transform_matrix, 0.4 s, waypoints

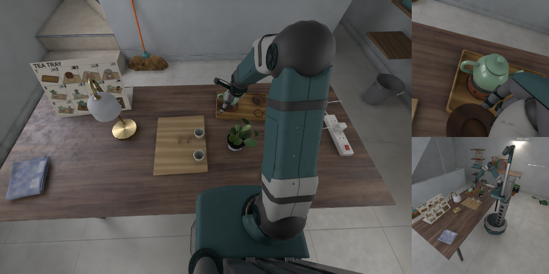R 569 79 176, -23 33 -91, 85 -39 -35, 47, tips 15 4 124, 15 89 125, 6 44 72. Base. Head 0 60. Camera 7 173 848, 50 0 -87, 0 -100 0
matrix: 0.478 0.849 -0.227 0.569 0.856 -0.393 0.334 0.079 0.194 -0.354 -0.915 0.176; gripper: 0.047; thumb: 0.015 0.004 0.124; index: 0.015 0.089 0.125; middle: 0.006 0.044 0.072
base: 0.000 0.000 0.000
head: 0.002 1.047

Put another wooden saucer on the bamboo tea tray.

matrix: 0.573 0.818 0.046 0.623 0.768 -0.556 0.318 -0.055 0.286 -0.147 -0.947 0.124; gripper: 0.044; thumb: 0.015 0.007 0.124; index: 0.015 0.086 0.125; middle: 0.006 0.044 0.073
